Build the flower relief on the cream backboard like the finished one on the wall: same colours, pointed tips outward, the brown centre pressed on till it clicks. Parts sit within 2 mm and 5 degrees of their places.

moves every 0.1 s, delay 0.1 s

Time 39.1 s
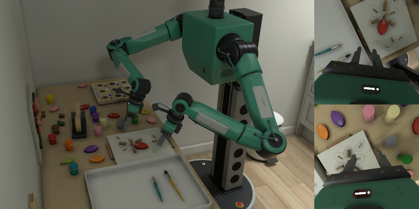C528 R457717602464593498494500600066e445652685 L499708554461591513532500595034e606689521

R468499545500485501500 L486502557499514499500e457522517
R468499545500485501500 L486502557500514499500e456521519
R468499545500485501500 L486502556500514499500e456519522
R468499545500486501500 L486502556500514500500e455517524
R469499545500486501500 L486501556500514500500e455514526
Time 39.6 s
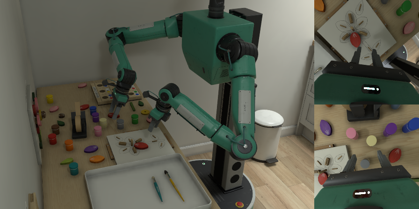C528 R439717625464592487467500594066e440645717 L491709584468592521556500583034e583700530

R469500545499485502500 L487501556500515499500e455512528
R468498544499485502500 L486501556500515499500e454503522
R469499544500485501500 L487502556499514499500e453496517
R469499544500485501500 L487502555499514500500
R469499544499486501500 L487502554500514500500
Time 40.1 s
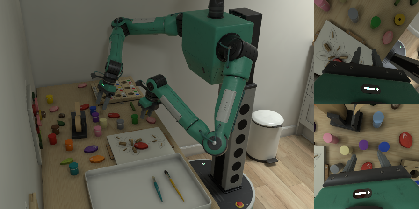C528 R421717648467592477442500582066e445638746 L482711613476593527576500565034e558703542

R470499544499486501500e518488536 L487502554500514500500
R470498544500487501500e517488531 L487501555500514500500
R470498544500489501500e516491526 L487501554500514499500
R473499539500493501500e512495518 L487502554499514499500
R478499531500496501500 L487503554499514500500
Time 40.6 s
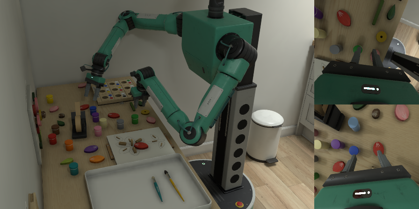C528 R404717672472591469425500567066e454632765 L473712643485594532590500543034e537703559

R485498521 L487504553500512501500
R492498512 L487505552500509500500e478492542
R497498505 L489507546500506500500e484494540
R500499502 L492509536e490496531
L494509524501501501500
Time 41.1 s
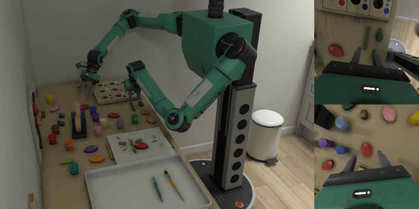C528 R397717680473591468424500565066e458631770 L465716670491594532596500527034e522699580

L497507512
L499504504
L501501501
hold
hold
hold
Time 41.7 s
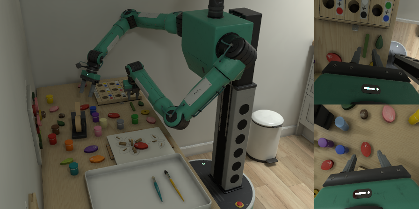C528 R397717680473591468424500565066e458631770 L464719675491594533596500526034e520698586

hold
hold
L501499499
R502498498 L501499497
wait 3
L501507502
